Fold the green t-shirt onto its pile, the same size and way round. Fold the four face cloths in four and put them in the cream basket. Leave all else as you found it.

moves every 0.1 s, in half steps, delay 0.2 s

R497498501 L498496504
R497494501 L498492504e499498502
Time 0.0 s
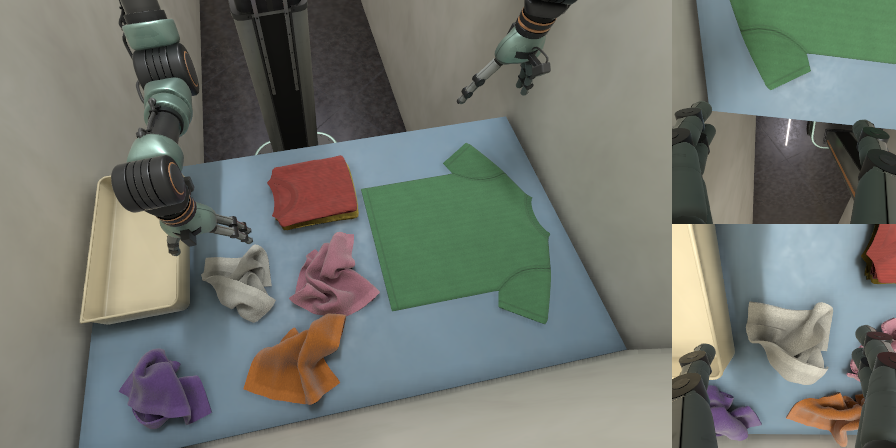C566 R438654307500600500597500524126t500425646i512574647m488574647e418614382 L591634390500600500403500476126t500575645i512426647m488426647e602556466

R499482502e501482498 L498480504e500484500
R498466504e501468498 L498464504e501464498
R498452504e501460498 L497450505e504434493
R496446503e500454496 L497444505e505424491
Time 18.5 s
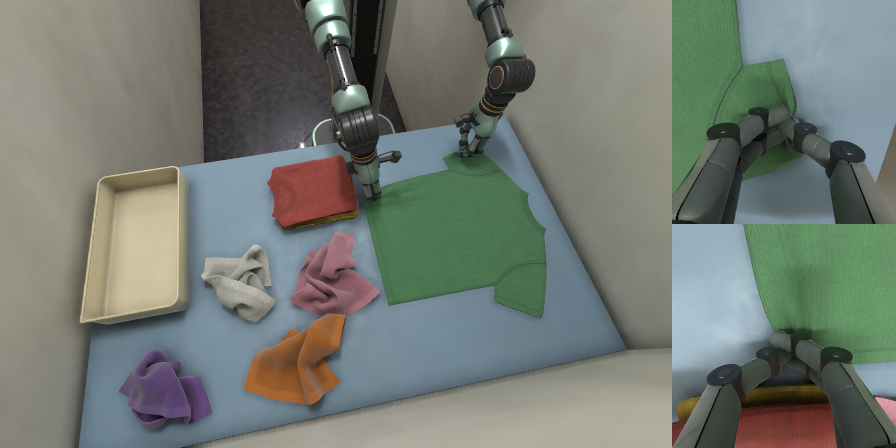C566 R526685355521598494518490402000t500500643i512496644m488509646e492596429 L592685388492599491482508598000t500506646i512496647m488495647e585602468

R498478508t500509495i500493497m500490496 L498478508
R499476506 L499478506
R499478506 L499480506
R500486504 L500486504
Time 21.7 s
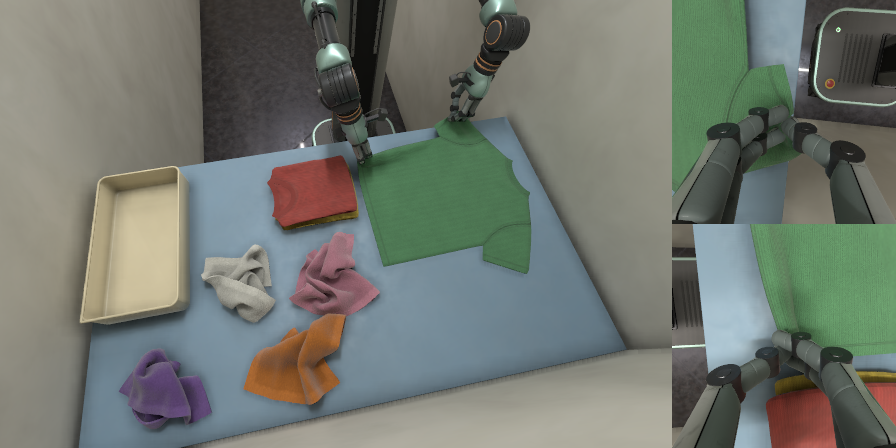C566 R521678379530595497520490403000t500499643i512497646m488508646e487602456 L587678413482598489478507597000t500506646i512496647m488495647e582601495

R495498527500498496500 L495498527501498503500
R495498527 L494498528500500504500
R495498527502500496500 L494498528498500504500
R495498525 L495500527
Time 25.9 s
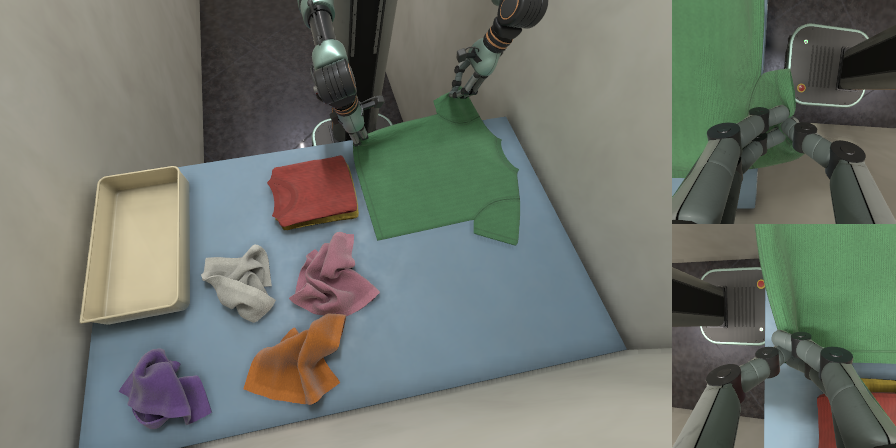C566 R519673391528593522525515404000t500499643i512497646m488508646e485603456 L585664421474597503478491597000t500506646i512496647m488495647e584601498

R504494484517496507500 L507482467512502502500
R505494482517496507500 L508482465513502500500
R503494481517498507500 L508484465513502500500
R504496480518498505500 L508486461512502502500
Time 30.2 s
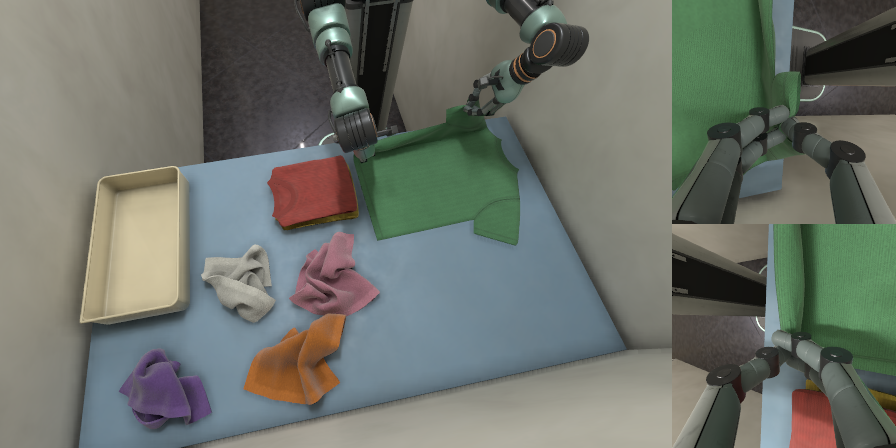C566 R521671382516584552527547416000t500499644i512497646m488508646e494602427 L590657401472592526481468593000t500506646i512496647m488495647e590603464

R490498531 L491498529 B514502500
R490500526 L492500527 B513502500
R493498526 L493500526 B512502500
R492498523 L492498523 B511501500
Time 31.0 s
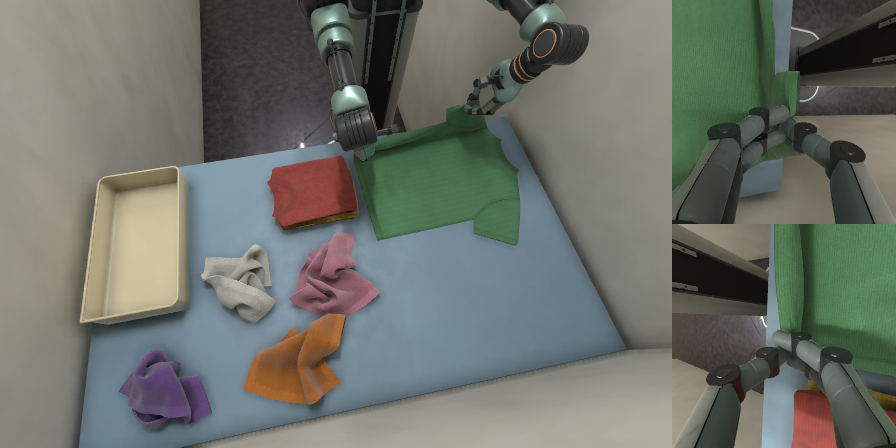C566 R521671383516584552527547416000t500499644i512497646m488508646e495603428 L590657402472592526481468593000t500506646i512496647m488495647e588600464

R499498511 B504500500
L500500504
hold
hold
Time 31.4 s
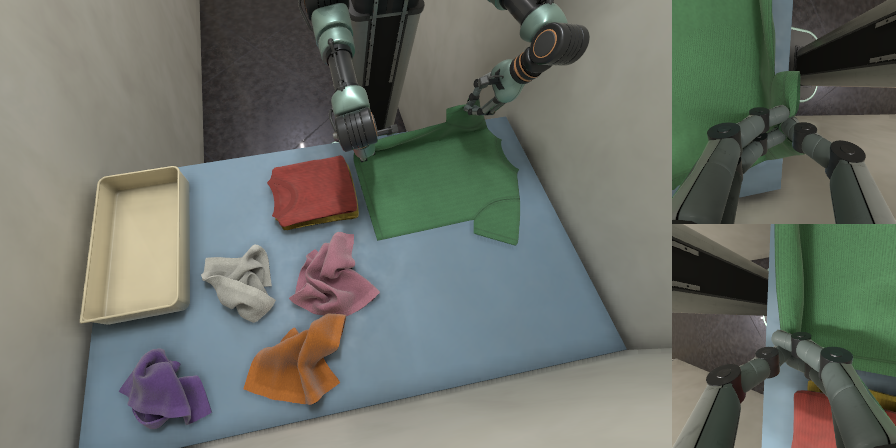C566 R521671383516584552527547416000t500499644i512497646m488508646e496603428 L590657402472592526482468593000t500506646i512496647m488495647e588600464

hold
L499498502
hold
hold
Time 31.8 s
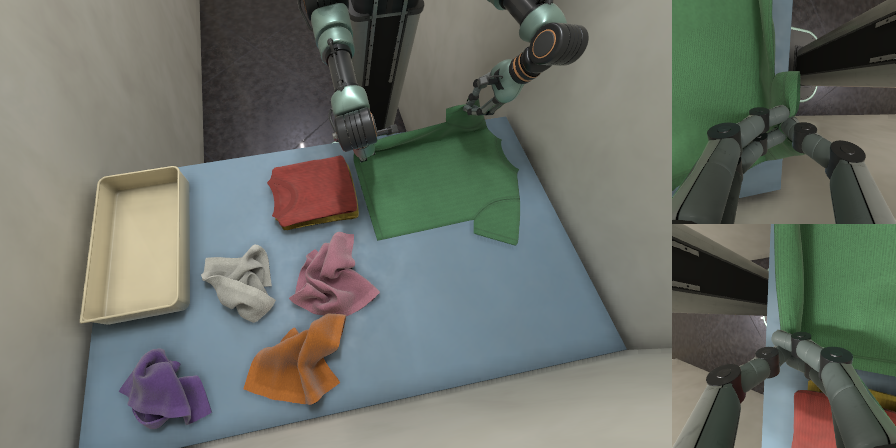C566 R521671383516584552527547416000t500499644i512497646m488508646e496603428 L590657402472592526482468593000t500506646i512496647m488495647e588600464

hold
R502500492504500502500 L505504482504500500500
R504502484506500501500 L511512463508500502500
R505504478508498502500 L513516452508502502500
R505506478508498502500 L512518454508502502500
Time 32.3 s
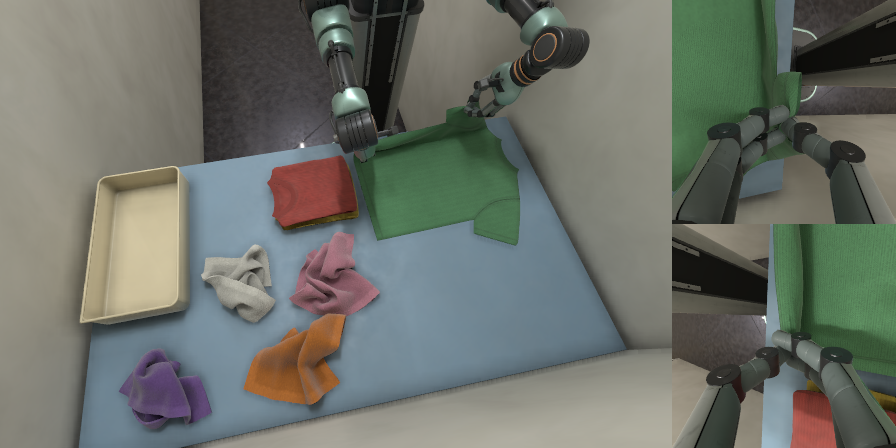C566 R521672382515583553527548417000t500499644i512497646m488508646e496603427 L590658399472592528482466592000t500506646i512496647m488495647e589600462

R504506480508498502500 L511520458508502502500
R502508483508500502500 L511522463508500502500
R504508484506500501500 L508522465508500502500
R504508484506498501500 L508524465508500502500
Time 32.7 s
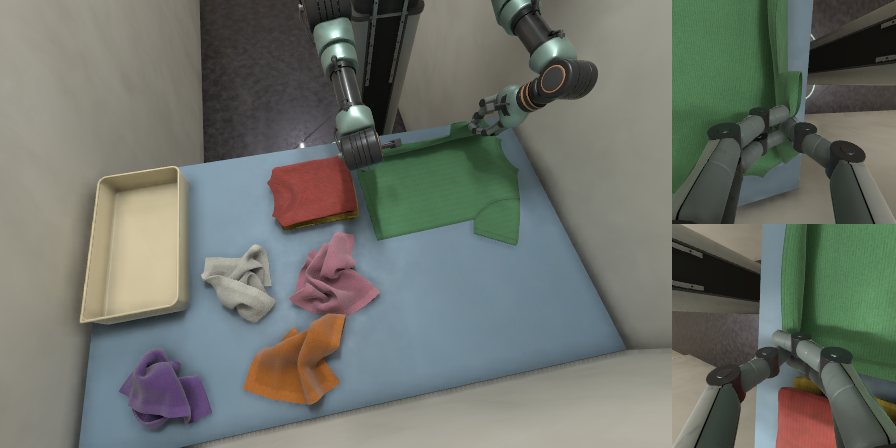C566 R522673377513580558527554420000t500499644i512497646m488508646e497603418 L593662390471589535484460590000t500506646i512496647m488495647e594603449

R504510484508498502500 L508528468510502503500
R504512484511498501500 L510530469511502504500
R503514486511500501500 L507532470514502503500
R502516488510500503500 L505534473512500502500
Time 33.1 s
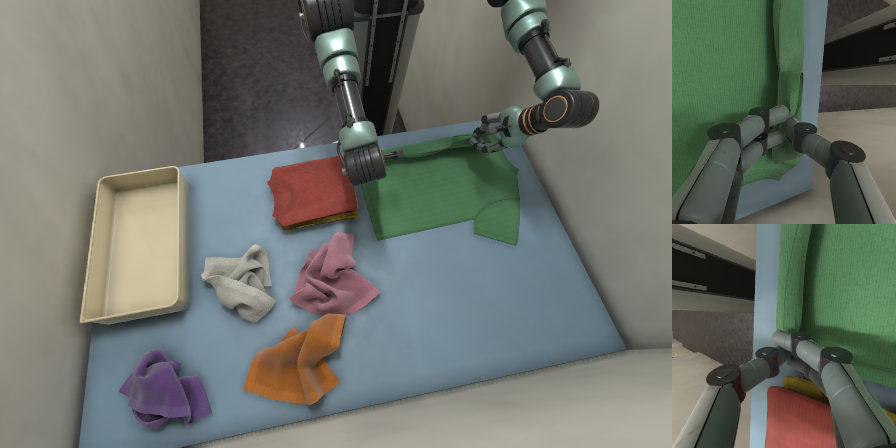C566 R523675374512577563527559424000t500499644i512497646m488508646e498601410 L595668383469586541485453587000t500506646i512496647m488495647e599603437

R501518489510498503500 L506538476511500504500
R503518490508498502500 L506536481511502504500
L504522489
R500502500
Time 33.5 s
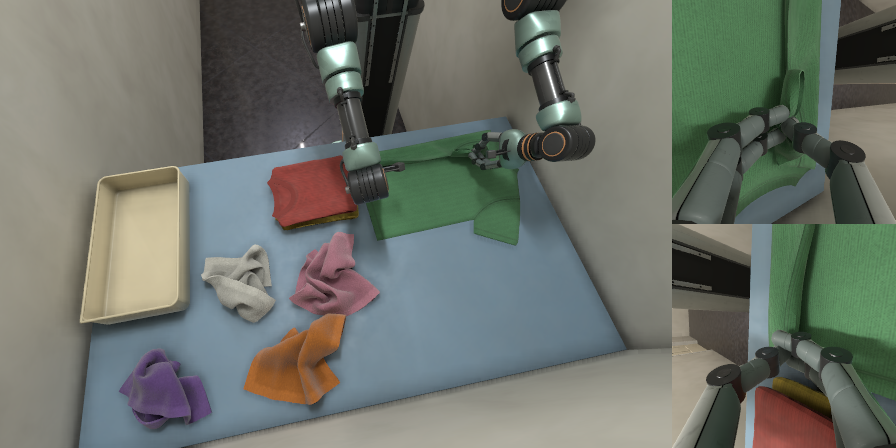C566 R524679371510571569527565429000t500499644i512497646m488508646e499599398 L596676377467580550487444582000t500506645i512496647m488495647e603600423

R498498504500500500500
hold
hold
hold
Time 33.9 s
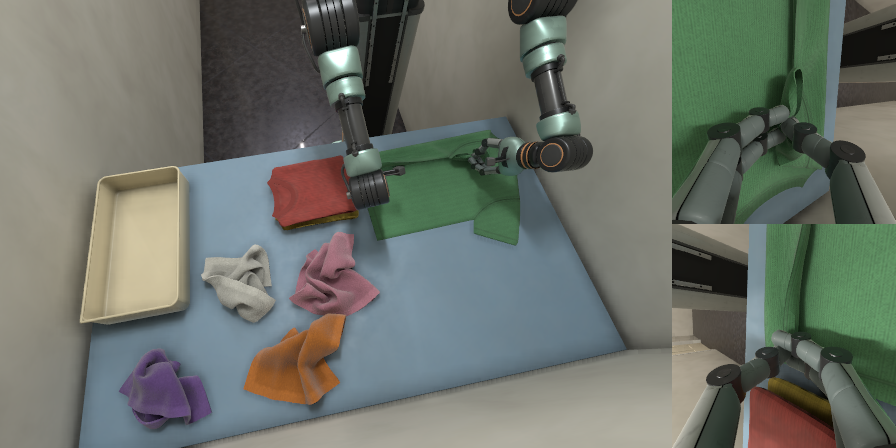C566 R524680370510570570527566430000t500499644i512497646m488508646e499597395 L597678376467579552488442581000t500506645i512496647m488495647e604598417

hold
hold
L499496502
hold
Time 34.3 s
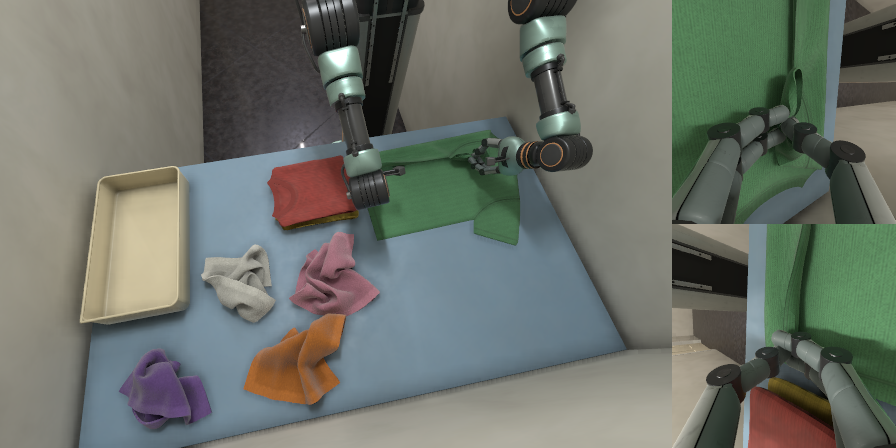C566 R524680370510570570527566430000t500499644i512497646m488508646e500597394 L597678376467579552488442581000t500506645i512496647m488495647e604599417

hold
hold
L502502492
R500500500 L504502480
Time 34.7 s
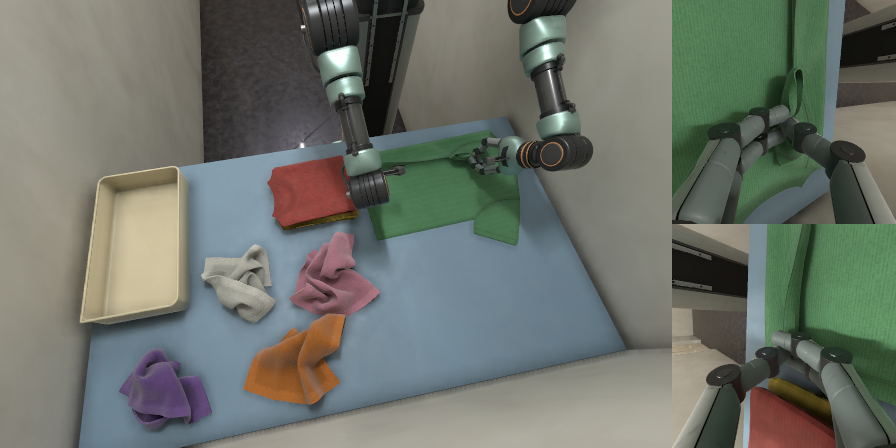C566 R524680370510571570527566430000t500499644i512497646m488508646e499597394 L597678376467579552488442581000t500506645i512496647m488495647e604599417

R501500498 L506502476
L505502478
L503502486
R499498502
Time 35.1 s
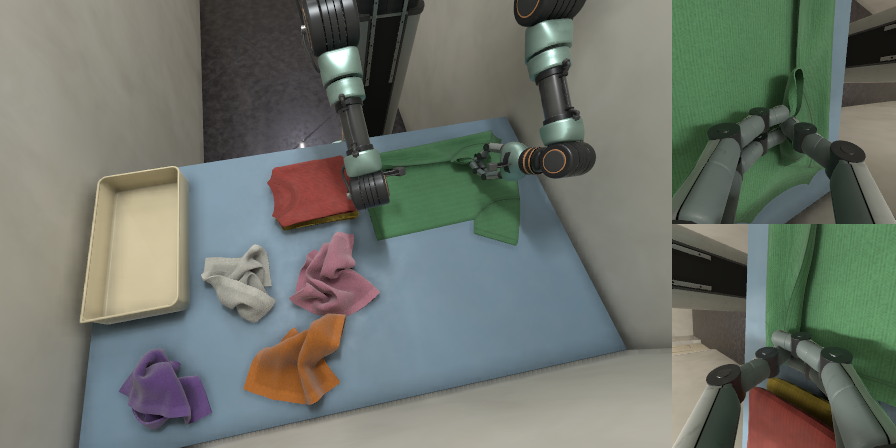C566 R524680370510570570527566430000t500499644i512497646m488508646e500597394 L598679372467579552488442581000t500506645i512496647m488495647e605597412

hold
hold
hold
hold
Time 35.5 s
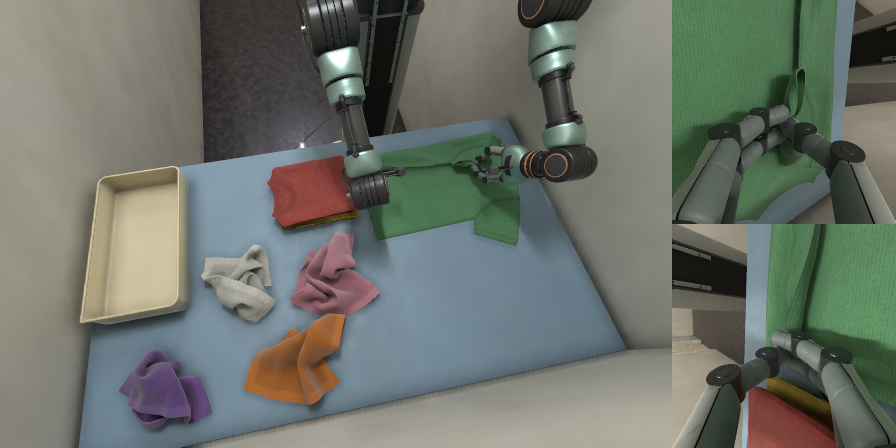C566 R524680370510570570527566430000t500499644i512497646m488508646e500597394 L598679370467579552488442581000t500506645i512496647m488495647e606595410

L500496504
hold
hold
hold
hold
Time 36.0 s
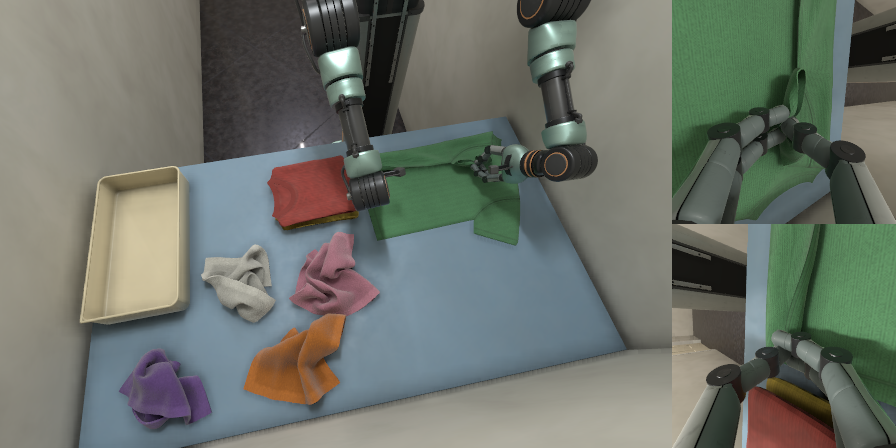C566 R524680370510570570527566430000t500499644i512497646m488508646e500597393 L598679371467579552488442581000t500506645i512496647m488495647e606596410

hold
Rt500508495i500494496m500492496 Lt500473483i500520488m500521488
Rt500497499i500505499m500500498 L500498500t500488491i500506494m500508494
Rt500484502i500519501m500509500 Lt500508499i500489499m500491499
R499496502498500499500t500479502i500523501m500514501 Lt500517500i500482500m500483500
R500496500t500477503m500514501 L500498500t500520501i500480501m500482501
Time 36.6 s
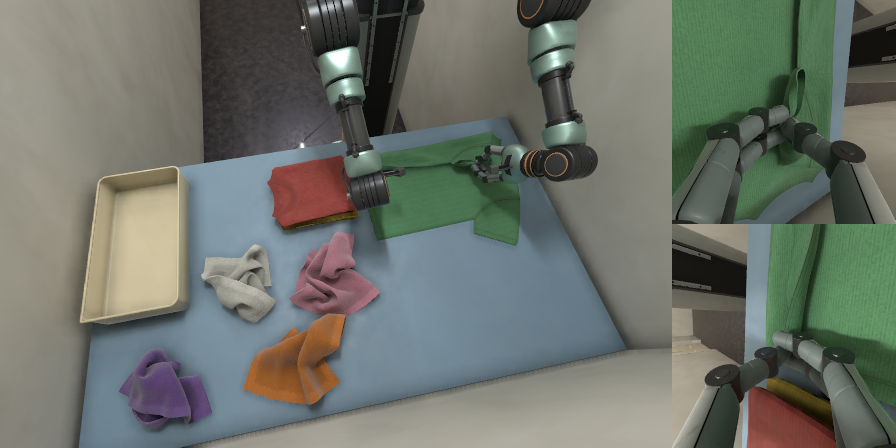C566 R524680370510570570527566430000t500498643i512499645m488509645e500597393 L598679370467579552488442581000t500506645i512496646m488494646e606596410

Rt500487501i500513501m500508501 L501496498t500514501i500487501m500487501
R500496500498500499500t500496500 Lt500505501i500495501m500495501
R500496500 L499496497
R501496498494500499500 L500496496496500498500
